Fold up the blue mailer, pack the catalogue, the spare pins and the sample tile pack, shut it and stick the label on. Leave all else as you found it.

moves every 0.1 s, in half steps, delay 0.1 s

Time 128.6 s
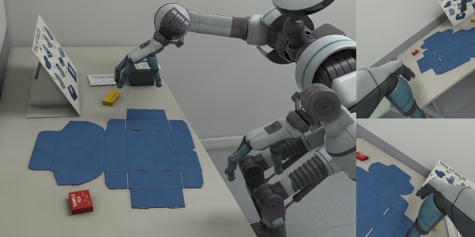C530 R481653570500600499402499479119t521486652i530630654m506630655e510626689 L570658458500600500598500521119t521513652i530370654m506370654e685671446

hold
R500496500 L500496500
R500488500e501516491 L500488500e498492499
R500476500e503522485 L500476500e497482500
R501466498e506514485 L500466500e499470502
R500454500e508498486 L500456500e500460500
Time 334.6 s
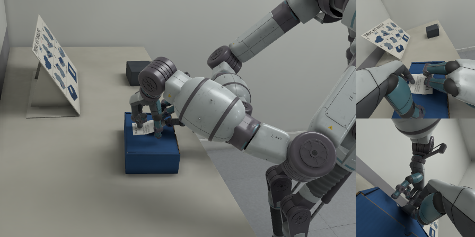C530 R504664526421559516439421492000t522550653i530566655m506567654e566652635 L494667514519598499566486426048t521489653i521395655m509446593e597637449

L500506500
L500512500
L500516500
L501516498
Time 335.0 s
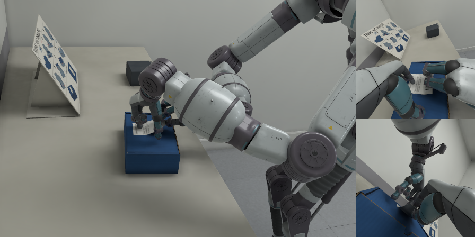C530 R504664526421559516439421492000t522550653i530566655m506567654e566652635 L494668514519598499566487426048t521489653i521396654m509446593e598637449

L501518498i501499500
L501520498
L502522499
L502524499i500498501
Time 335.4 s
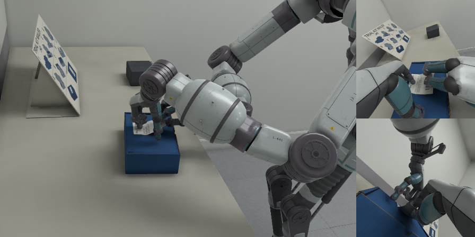C530 R504664526421559516439421492000t522550653i530566655m506567653e566652635 L494669514517598500566489426047t521489653i522397654m509446593e598638449

Li500497501
hold
Li500496500
Li500495500
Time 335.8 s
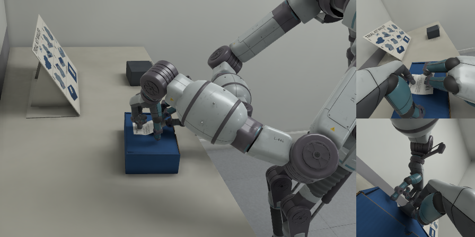C530 R505664526421559516439421492000t522550653i530566655m506567653e566652635 L494669514516599501566490426047t521489653i522398655m509446593e599638449

Rt501504499i500496499
Rt500502500i500499500m500499500 L502524499i499495501
Rt500499500i500501500m500501500 Li499494501
L502526499
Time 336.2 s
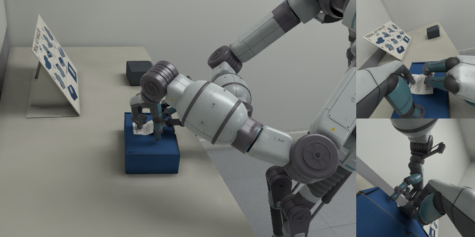C530 R505664526421559516439421492000t522549653i530567655m506567654e566652635 L494669514516599501566490426047t521489653i522397655m509446593e599638448

Rt500499500m500502500
Rt500499500i500501500 Li500493500
Rt500497500i500503500m500504500
Rt500492499i500508500m500507500
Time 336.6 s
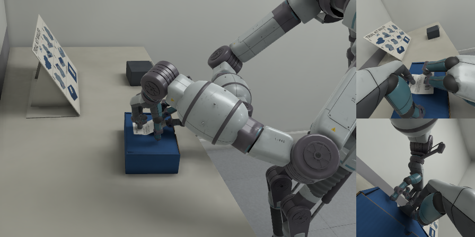C530 R505664526421559516439421492000t522547653i530568655m506568654e566652635 L494669514516599501566490426047t521489653i521397655m509446593e599638448

Rt499487500i500511500m500510501 Li500492499
Rt499486499i500510500m500509501 Li499492499
Rt499488499
Ri500503500 Li499492500
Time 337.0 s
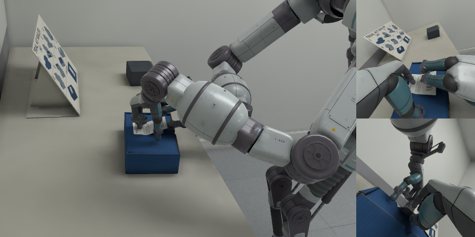C530 R504664526421559517439421492024t522534653i530579655m506579654e566652635 L494669514516599501566490426047t521489653i522397654m509446593e599638448

R502500499 Li499491500
R515500500t498498500
R527500502t497500500
R535500502 Li499491500
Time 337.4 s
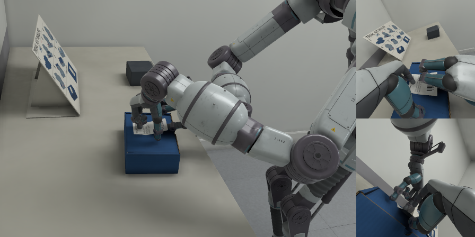C530 R505664526421559517439421492029t523530652i530581655m506580655e567653636 L494669514516599502566490426048t521489653i522395654m509446593e599638448

R537498501t496501501
R539496501 L499524498i497490500
R540496500t495500500e523518501 Li496489500
R529502502t500503500e529524502 Li496490500
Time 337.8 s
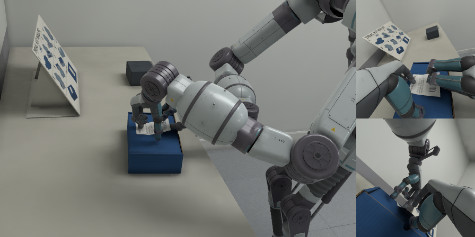C530 R512664526421559516440421492028t520532653i530581655m506580655e569654636 L494669514516599502566490425047t521489653i523396655m509446593e599638448

R522504503t502504500e529524501
R512504502t502503500e518516501
Re508506500 L497528497i496490499
hold
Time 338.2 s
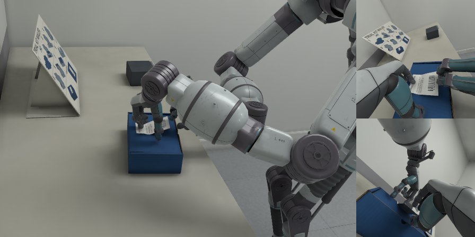C530 R517663527421559516439421492025t521535653i530581655m506580655e574659636 L494669514517599501566490425048t521489653i522396655m509446593e599638448

hold
hold
Li496489498
R492506500
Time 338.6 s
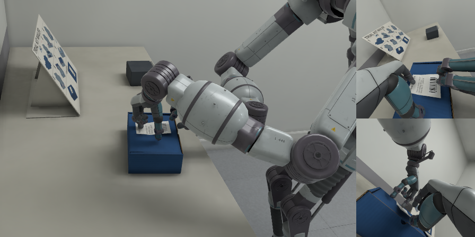C530 R517663527421559516439421492025t521535653i530581655m506580655e574659636 L494669515516599502565490425047t521488653i521396655m509446593e599638448

R490508499
hold
hold
hold
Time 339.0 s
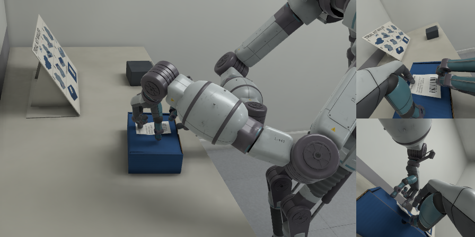C530 R517664527421559517439421492025t521535653i530581655m506580655e574659636 L494669515517599501566490425048t521488653i521395654m509446593e599638448

R529486515499498498500t500497500i500503500m500503500e537524517 L503504497
R558468536496496493500t500494500i500506500m500507500e571542536 L511486499i498491500
R561452560492492485500t500491500i500509500m500510500e573538562 L534484504
R540438575489490480500t501489500i500511500m500511500e541508579 L555488511i501504501
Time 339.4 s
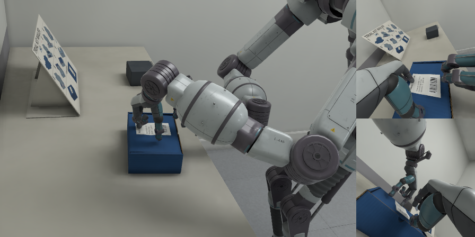C530 R524660531423563514436423492032t521531653i530584655m506584655e584665643 L496667514518598500566488426053t521488653i519386654m509446593e600638447

R527436583489486476500t501489500i500511500m500511500e516486593 L556510509i502509501
R519436583487484473500t500488500i500511500m500511500e504472595 L534522504
R512442583486484471500t500488500i500511500m500511500e502468597 L515534500i501505500
R510446576487486473500t500488500i500511500m500511500e500464588 L504532499i501502500
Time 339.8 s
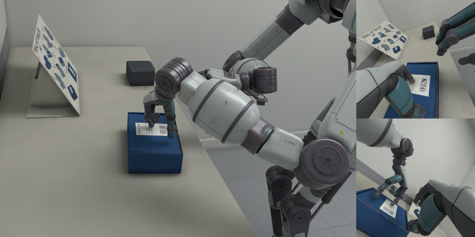C530 R530648547435576500425435491060t521518653i530598655m506598655e586660662 L505669516518598499566487426049t521489653i521394655m509446593e606639444

R508466548493492483500t500491500i500509500m500509500 L502528499
R503488518
R496502499501500498500 L503516497i501500500
L506504495
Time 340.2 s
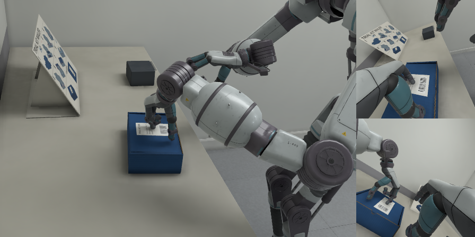C530 R532642556443582493419442490080t521508653i530608655m506608655e587657670 L505669516516599501566490426048t521488653i521395654m509446593e607640444

L521492500
L538484505i501502501
L548490506
L544508505
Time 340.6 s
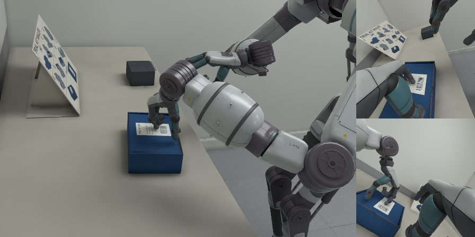C530 R531642556443582493419443490081t521507653i530608655m506609655e586657669 L510667516519598499566487426048t521488653i522395655m509446593e610639442

L529528502
L508534500i499500500
L500528500
L501528498499500496500
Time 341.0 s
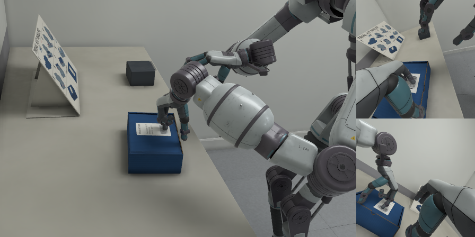C530 R531641556443582493419442490081t521507653i530608655m506609655e586657670 L515669517517598500566488426047t521488653i522397655m509446593e614640441

Li499497500
hold
Li500496500
L501524498
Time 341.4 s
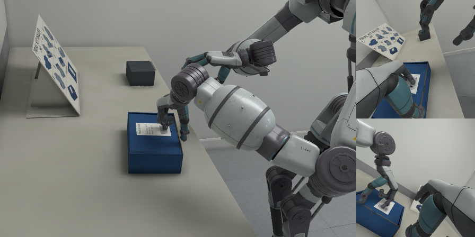C530 R532642556443582493419442490081t521507653i530608655m506609655e586657670 L515669517516599502566490426047t521488653i521398654m509446593e614641441

R498500499 Li500495500
R498498499
Li500495500
Li500494501
Li499494501
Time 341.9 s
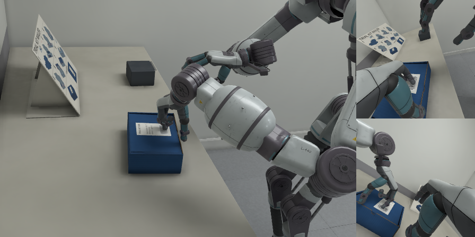C530 R532641556443582493419442490081t521507653i530608655m506609655e586657669 L515669517516599502566490426047t521488653i522397655m509446593e614641440

hold
L502502494494496494500t500503500i499490500
L507462485495488494500t500507500i500486499
L514430469496474499500t500510500i500482498
L526418447498456506500t500511500i501490499
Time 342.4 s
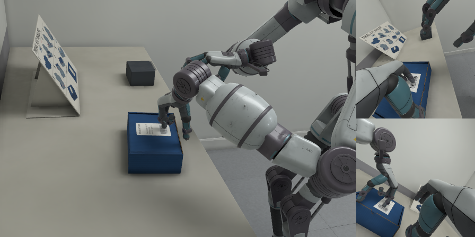C530 R531641556443582493419443490081t521507653i530608655m506609655e586657669 L516662514517599502572489432059t521494653i521384654m509446593e615638437

L539434434500444508500i500498501
L542444429501440511500i500503501
L541448429501440511500
L538450430501440511500
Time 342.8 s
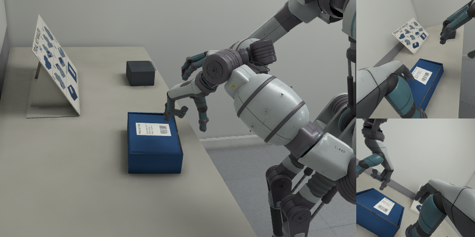C530 R532641555443582493419443490081t521507653i530608655m506609655e586657669 L524649500508599507594495467068t521502653i521382655m509446593e631633427

L529460446501454509500
L517480472501476504500
hold
hold
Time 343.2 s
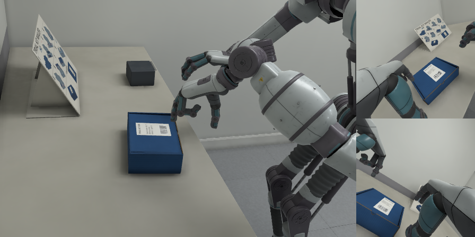C530 R532641556443582493419443490081t521507653i530608655m506609655e586657669 L527644493501600509599500488068t521502653i521382655m509446593e639631423

hold
hold
hold
L501504498
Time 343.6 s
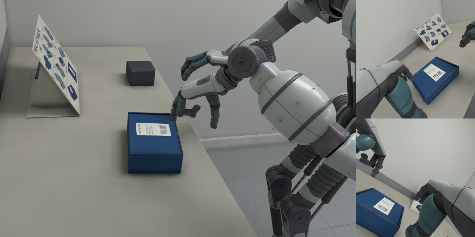C530 R531641556443582493419443490081t521507653i530608655m506609655e586657669 L527644493502600509599499487068t521502653i521382655m509446593e639631423

hold
hold
hold
hold
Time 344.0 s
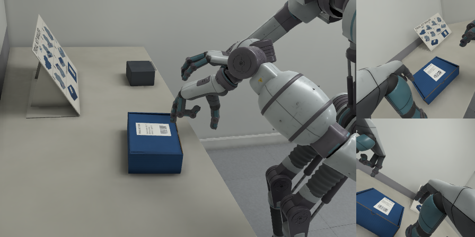C530 R531641556443582493419443490081t521507653i530608655m506609655e586657669 L527644493502600509599499487068t521502653i521382655m509446593e639631423

hold
hold
hold
hold
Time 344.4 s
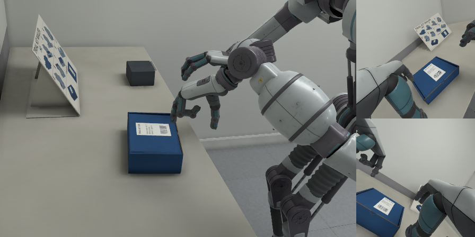C530 R531641556443582493419443490081t521507653i530608655m506609655e586657669 L527644493502600509599499487068t521502653i521382655m509446593e639631423

hold
hold
hold
hold
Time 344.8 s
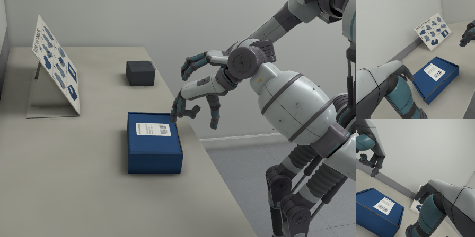C530 R531641556443582493419443490081t521507653i530608655m506609655e586657669 L527644493502600509599499487068t521502653i521382655m509446593e639631423

done
